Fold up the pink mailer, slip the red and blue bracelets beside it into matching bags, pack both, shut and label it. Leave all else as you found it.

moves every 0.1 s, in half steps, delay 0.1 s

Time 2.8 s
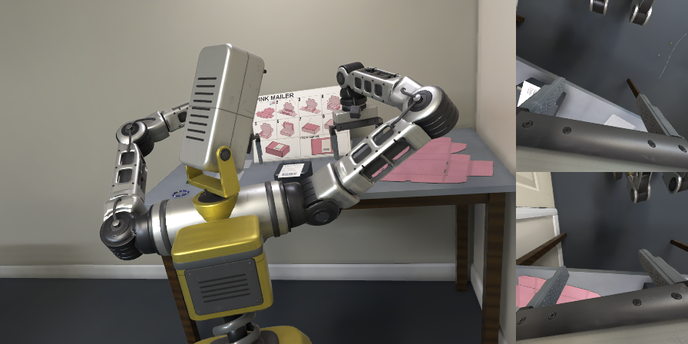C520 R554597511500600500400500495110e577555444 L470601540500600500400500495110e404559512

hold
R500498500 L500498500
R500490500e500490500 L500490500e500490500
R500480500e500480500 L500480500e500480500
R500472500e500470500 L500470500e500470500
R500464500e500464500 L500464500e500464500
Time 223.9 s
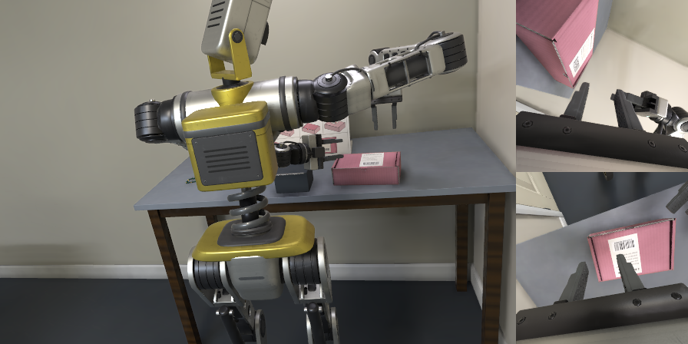C520 R587596560498600492406500533045e607536495 L551607561592516537508403523040e435578562

L462440500e467452522
L464446497e471458517
L479466496
L494486499
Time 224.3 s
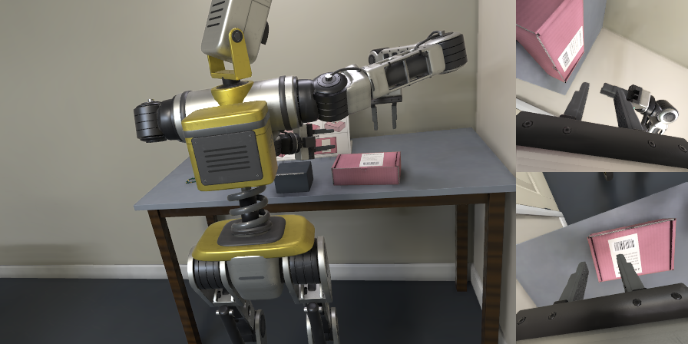C520 R587596560498600492406500533045e607536495 L544596560592516537508403523040e429570566

hold
hold
hold
hold
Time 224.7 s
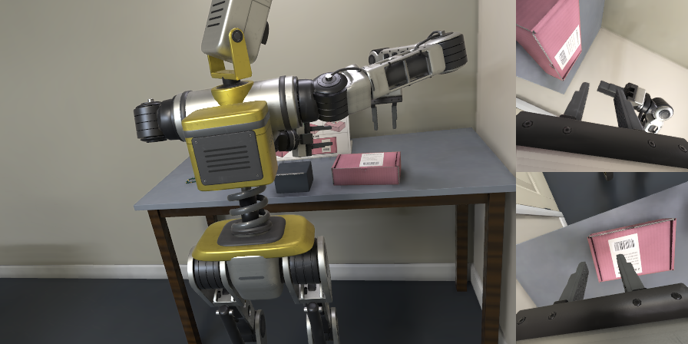C520 R587596560498600492406500533045e607536495 L543594560592516537508403523040e428569567

hold
hold
hold
hold
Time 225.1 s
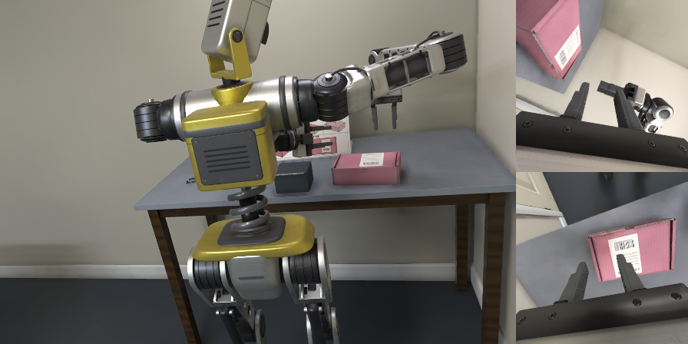C520 R587596560498600492406500533045e607536495 L544594560592516537508403523040e428569567

hold
hold
hold
hold
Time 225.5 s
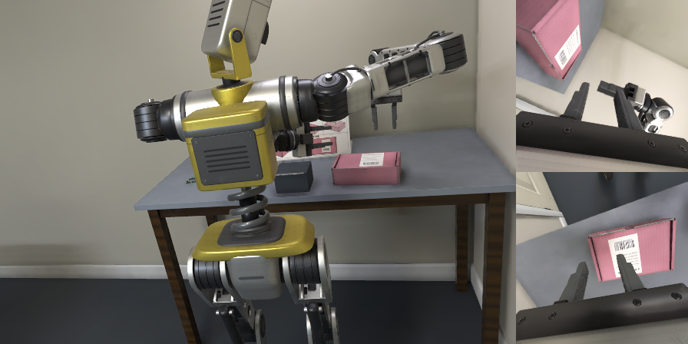C520 R587596560498600492406500533045e607536495 L544594560592516537508403523040e428569567

done
